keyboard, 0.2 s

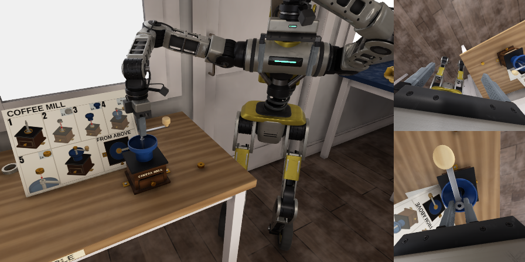R -184 431 742, 0 100 0, 46 0 -89, 21. L 227 195 656, 0 100 0, -97 0 24, 110. Base. Camera 637, 0 50 86, 100 0 0

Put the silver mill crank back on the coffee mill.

R> f8 x20
